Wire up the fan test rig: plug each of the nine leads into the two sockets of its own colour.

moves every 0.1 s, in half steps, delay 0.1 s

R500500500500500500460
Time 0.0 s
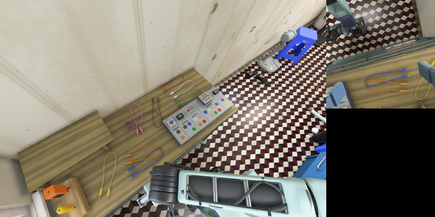C562 R505658254500600499419500441138e589565246

R497506520504488496460
R493514550510468490460
R488520576514454486460
R487524590518446483460
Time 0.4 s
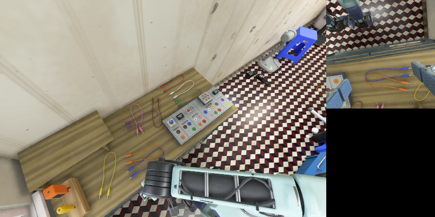C562 R504660261505600505430507429114e586566247

R489526594520442483460
R489526594519440481460
R489526594519440481460
R489526594520442483460
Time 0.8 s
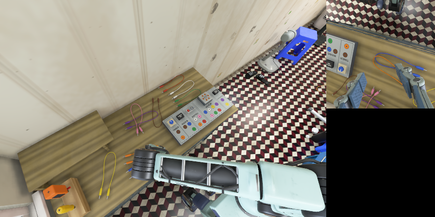C562 R501666282512597522469525408056e576569250

R491526594520442483473
R491526594520440483500
R491528594520440483500
R491528596522438483500
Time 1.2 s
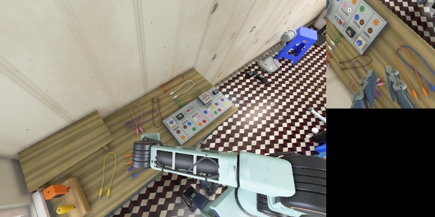C562 R498672303510591540515538409022e570572254

R491526594520442483500
R493526592520442483500
R494524584516452486500
R494518568512466492500
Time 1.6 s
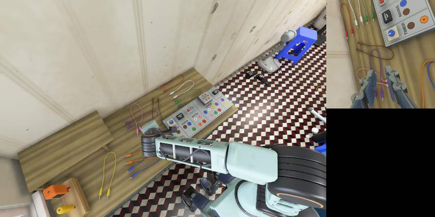C562 R496678323501584555557545431022e567574258

R495512544508480496500
hold
hold
hold
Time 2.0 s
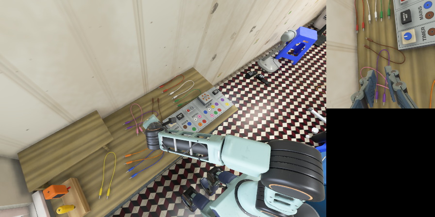C562 R496680331497581558566546440022e566575261

hold
hold
R500510500e500508498
R500524500e500524498
R500540500e500538500
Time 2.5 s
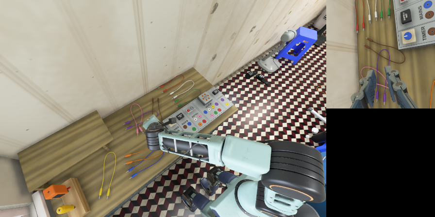C562 R496681331496581558566546440022e566575261

R500548500e498544500
R500550500e498544500
R500546500e500542500
R500544500e500542500
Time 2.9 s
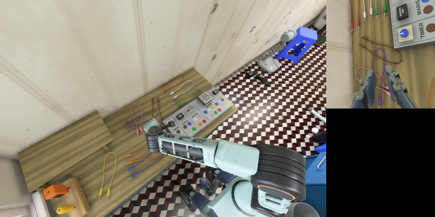C562 R496691331496581558566546440022e566585261

R500540500e502540500
R500542500e502540500
R500540500e502540500
R500530500e506538498
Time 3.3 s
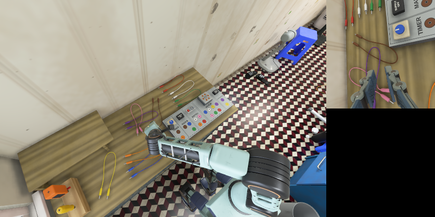C562 R496699331496581558566546440022e565594261

R500516500e508526498
Re504510498
hold
hold
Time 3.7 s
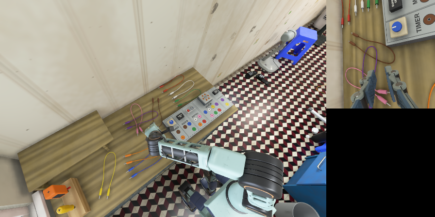C562 R496704331496581558566546440022e567600261

hold
R500504506500496498500
R495510530508486486500
R490518558515474474500
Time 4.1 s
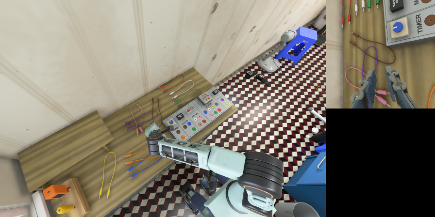C562 R496705332496581559568545442022e566600261

R486524578519466465500
R488526586521462463500
R489528590523458461500
R488530588523458461500
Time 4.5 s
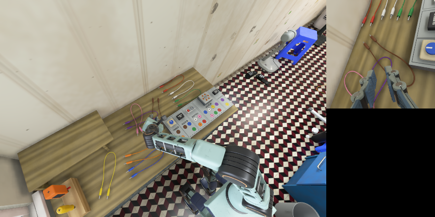C562 R493710347500573568588533465022e557607266

R490532588523460461500
R488536584523460461500
R492536564517470472500
R495532544512480484500
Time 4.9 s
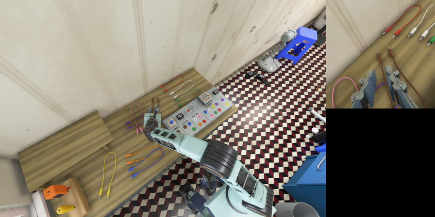C562 R491717367497561579600507498022e548617272

R497520524
hold
R500498498500500500500
hold
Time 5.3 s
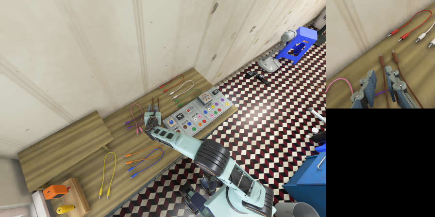C562 R490722373495558582600500507022e544622274

hold
R501512524500500500503
R499522546
R502530556
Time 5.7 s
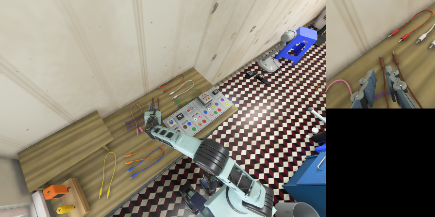C562 R490723376495558582600499507025e544623275

R501528550500502500500
R501528542
R499528534
R499524522
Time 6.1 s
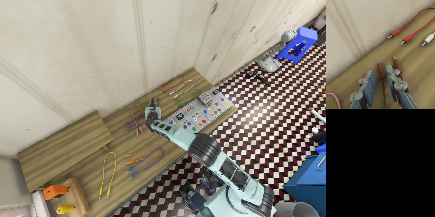C562 R490730386496558581600499505025e542630283

R498518512
R500510506
R500508502
hold
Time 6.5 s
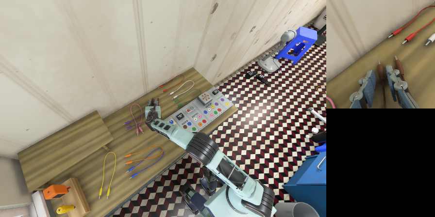C562 R490732389495558582600500506024e540634285

hold
R502506502500500500476
hold
hold
hold
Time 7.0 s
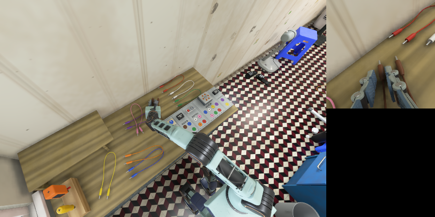C562 R490732389495557582600500506016e540634284

hold
hold
R504486496498502502500
R508454492496504506500
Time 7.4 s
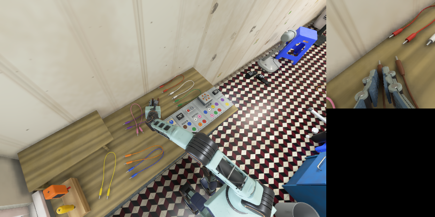C562 R490732389495557582600500506011e540634284

R509416482493510520500
R515396470487516538500
R519392463481518549500
R521394463477518553500
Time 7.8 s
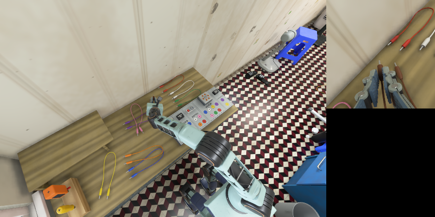C562 R492717385491561579599517499011e549620281

R521392465474520557500
R521394465470520557500
R519394465468518555500
R519396465467518551500
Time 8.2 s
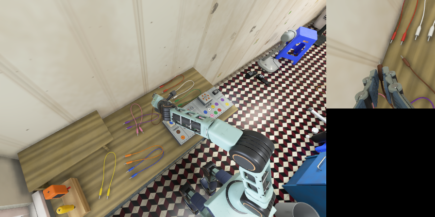C562 R496696378477567571585549481011e570603276

R519392463465520551500
R519390461465522549500
R517390462467526543500
R515386460471530537500
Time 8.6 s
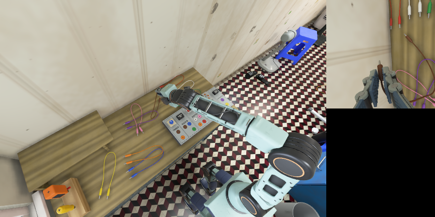C562 R501669370458571557553570452011e591594271

R513390470477532529500
R516396486481532523500
R516406506483530520500
R519412527485530520500
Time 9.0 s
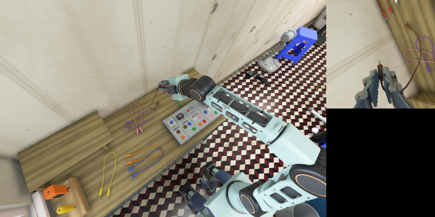C562 R505645363455571555522568430011e597590262

R520424553487530518500
R522430575487532520500
R522448579485532518500
R524466573484528516500
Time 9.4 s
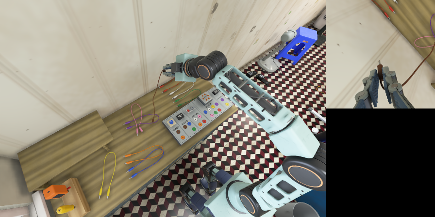C562 R509627374458571556495560420011e594592268

R524490553486522512500
R527518523486518510500
R526544487484522510500
R525566457478528513500
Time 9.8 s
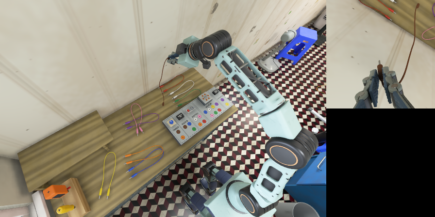C562 R514625385461574554475548416011e591596278

R524584437472534513500
R522590427468538513500
R520592425466542509500
R520592425466546503500
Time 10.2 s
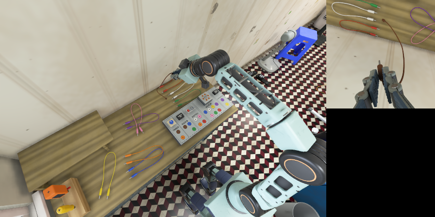C562 R520642373466580549449528418011e595592268

R518594425468548497500
R516592426476548493500
R516594424486550494500
R518590423496550498500
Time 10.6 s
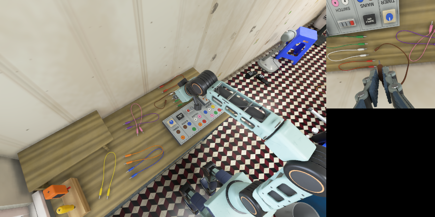C562 R524663356482590539423512437011e594591263

R520590423506550504500
R518586425514546508500
R518588421518546513500
R518586423516544516500
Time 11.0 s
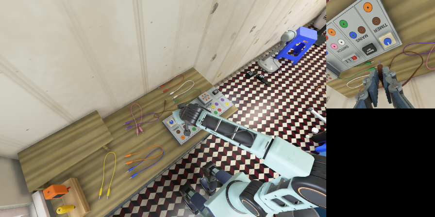C562 R528683340497588547405512470011e595589255

R514594436515540518500
R509600458510534516500
R506590484506524512500
R502572506
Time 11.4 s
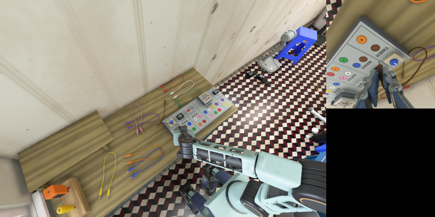C562 R531703326502582557400503499011e591590255

R500544514
hold
hold
R502500500
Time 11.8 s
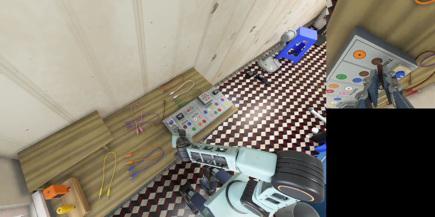C562 R532714327503582558400501504011e584592260

hold
hold
R500498502
R500494502
R502492502
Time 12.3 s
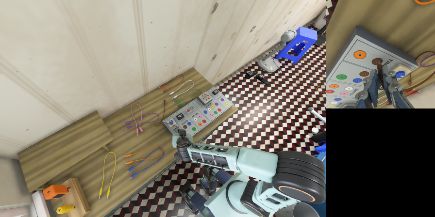C562 R532714327503582558400500504011e584592260

R504496504
R508500506
R506502504
R502504500
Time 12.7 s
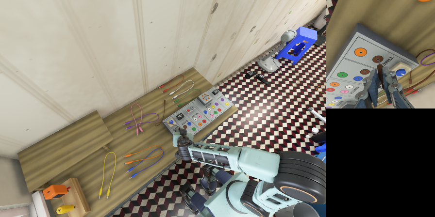C562 R533713328503582557400500504011e585592259

R500506500
R500510500
R500510500
R500510500
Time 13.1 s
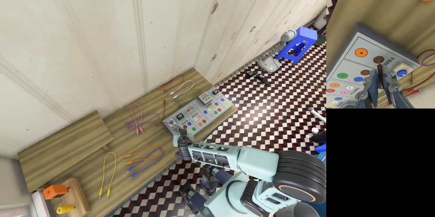C562 R533714328503582558400500504011e584592260

R500510500
R500512500
R500514498
R500514498
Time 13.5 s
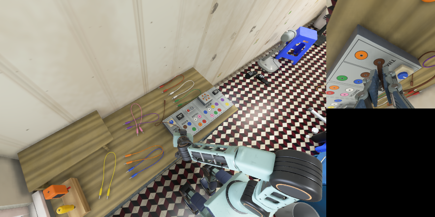C562 R533716328503582558400500504011e583593261

R500514498
R500516498
R500520498
R500520500
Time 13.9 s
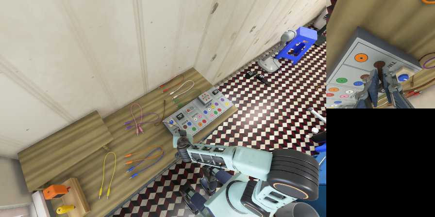C562 R533718328503581559400500504011e582593261

R500500500500500500500
R500500500498500500500
hold
hold
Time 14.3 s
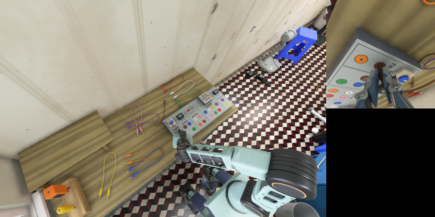C562 R533718328503581558400500504011e582593261

hold
hold
R500500500500500500510
R500500500498500500509
hold
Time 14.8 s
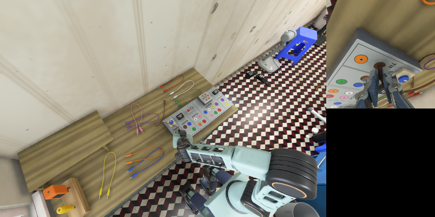C562 R533718328503581558400500504013e582593261

R500500502
hold
R500480492
R497448478498496496500
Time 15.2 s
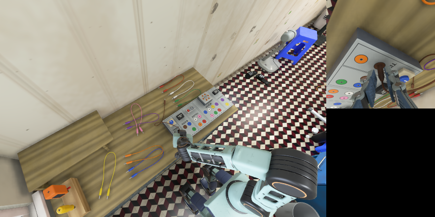C562 R533718328503582558400500504020e582593261

R495428480492482488500
R494428496483468480500
R490434510477460475500
R491444520473456475500
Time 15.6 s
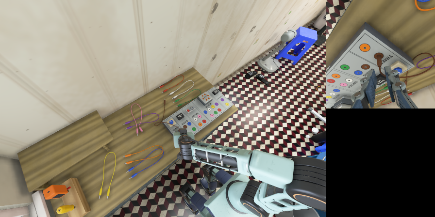C562 R532705325502585553401508491020e591590255

R489454526469452477500
R489452532467448479500
R489452532466446483500
R489454534466444485500
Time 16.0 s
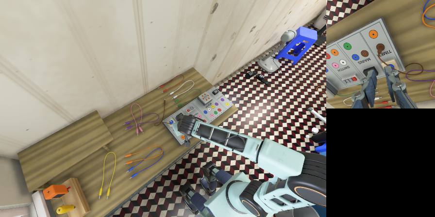C562 R530693331502594534413518454020e592590259

R487456538470442489500
R483460542474440491500
R481464547480438493500
R477476553490436494500
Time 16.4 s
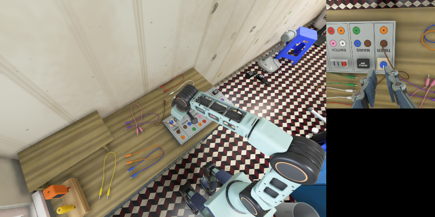C562 R527682339501599511443509419020e588594271

R475490553498434494500
R477510553502434494500
R475526553504434494500
R479536545512438494500
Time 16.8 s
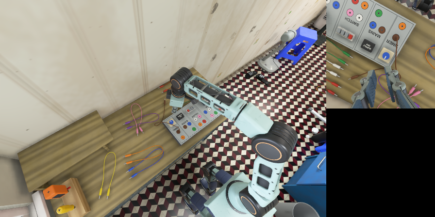C562 R521680350501600506489507401020e583601284

R483542536520438491500
R485544528528440489500
R485548526530442487500e502494492
R487546522532444483500
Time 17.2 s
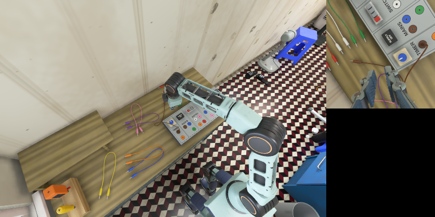C562 R518688358502599517531516406020e581604287

R487548522531446481500
R487548520531448477500
R487550520533448475500
R487550518531450471500
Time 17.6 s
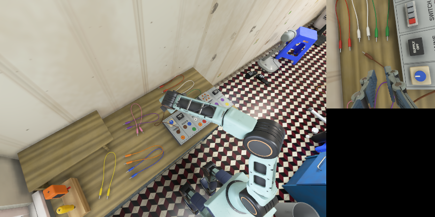C562 R514700364503590543572528437020e579604286

R487550518529452467500
R489554522527454465500
R489558522525456463500
R491556520519462467500
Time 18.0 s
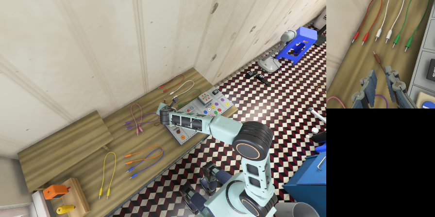C562 R512712369503578563595517474020e570607285

R494550516513470474500
R500526510506486488500
hold
hold
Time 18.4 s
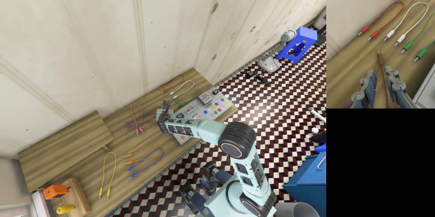C562 R510722372502570571600500497020e563612287

hold
R501512520500502500500
R501524542
R501534552500502500500
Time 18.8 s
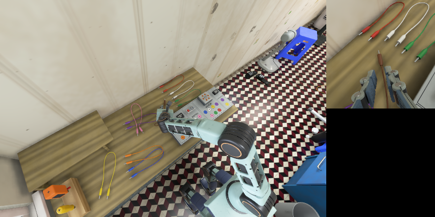C562 R510722374502570571600501496020e563613288

R503532548
R501530538500502500500
R501530530
R501524520
